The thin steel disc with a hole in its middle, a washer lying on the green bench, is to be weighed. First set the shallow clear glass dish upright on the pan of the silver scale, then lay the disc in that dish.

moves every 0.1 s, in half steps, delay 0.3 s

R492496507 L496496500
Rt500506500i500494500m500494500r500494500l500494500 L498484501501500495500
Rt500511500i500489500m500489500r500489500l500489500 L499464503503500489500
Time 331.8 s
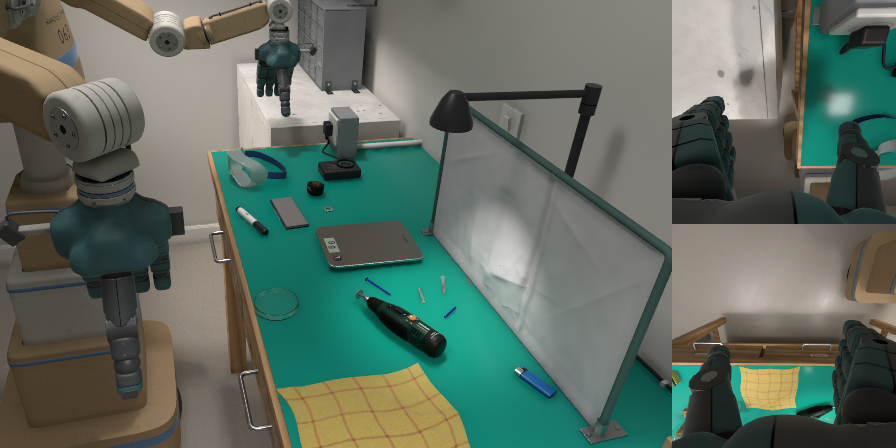C530 R437620392500600500472500596157t500404681i543593684m514593684r486593684l457593684e371549443 L458647689499600500529501404156t500597680i543407683m514407683r486407683l457407683e379598675

Rt500511500i500489500m500489500r500489500l500489500 L502442503506500482500
Rt500510499i500489500m500489500r500489500l500489500 L505424504507500477500
Rt500509499i500489500m500489500r500489500l500489500 L508410505506500475500
Rt500510499i500489499m500489499r500489499l500489499 L509398506506500475500
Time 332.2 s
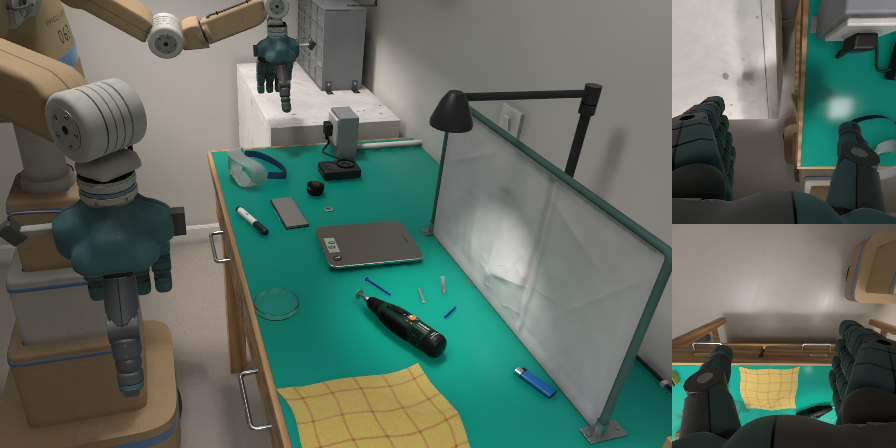C530 R437620392499600500472500596149t500411682i543585684m514585684r486585684l457585684e371549443 L459642689505600502529501404156t500597680i543407683m514407683r486407683l457407683e377599675

Rt500510499i500490499m500490499r500490499l500490499 L510402505508500474500
Rt500510500i500489500m500489500r500489500l500489500 L507416503508500474500
Rt500511500i500495500m500495500r500495500l500495500 L504434502506500475500
Rt500510500i500495500m500495500r500495500l500495500 L502450503505500481500
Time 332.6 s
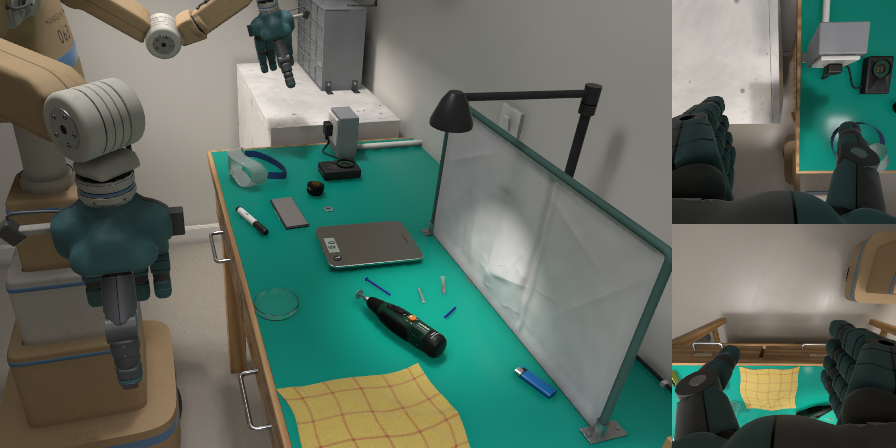C530 R437620392499600500472500596125t500422681i543572684m514572684r486572684l457572684e371549443 L462623690523597508530501404156t500597680i543407683m514407683r486407683l457407683e375601678

Rt500504500i500496500m500496500r500496500l500496500 L500472504504500488500
Rt500504500 L499488503501500495500
Ri500499500m500499500r500499500l500499500
Rt500509500i500497500m500497500r500497500l500497500
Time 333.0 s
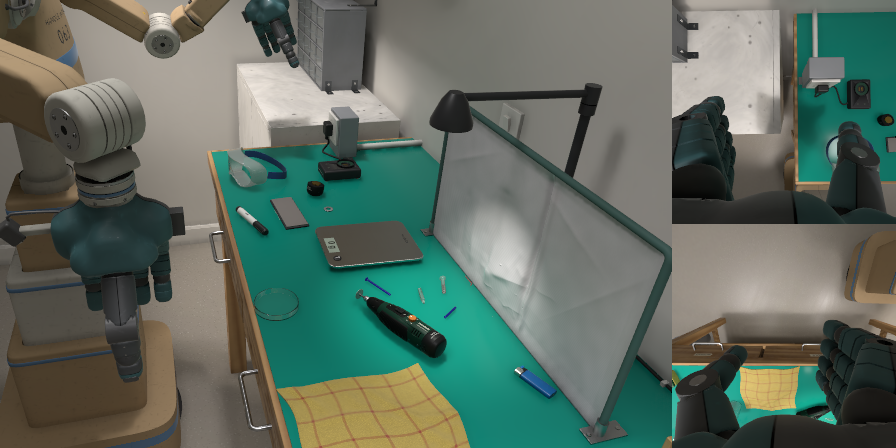C530 R437620392499600500472500596107t500432681i543564683m514564683r486564683l457564683e371549443 L463610690538591513530501404156t500597680i543407683m514407683r486407683l457407683e373601680

Rt500501500i500499500m500499500r500499500l500499500
Rt500507500i500496500m500496500r500496500l500496500
Rt500499500i500501500m500501500r500501500l500501500 L495496503
Ri500501500m500501500r500501500l500501500
